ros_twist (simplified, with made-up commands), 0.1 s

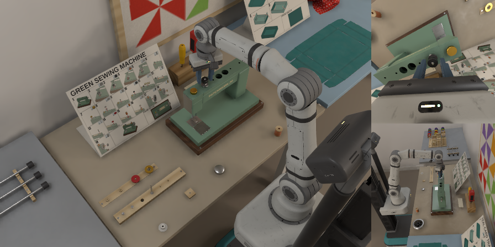R 551 -1 1052, -1 0 -100, 35 94 0, 36. Base. Camera -146 721 2079, 45 -41 -79, -67 -75 0

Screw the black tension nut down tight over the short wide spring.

twist: {linear: {x: 0.000, y: 0.000, z: 0.000}, angular: {x: -0.01, y: -0.03, z: 0.14}}
gripper: {position: 0.036}
cmd_vel: {linear: {x: 0.000, y: 0.000}, angular: {z: 0.00}}
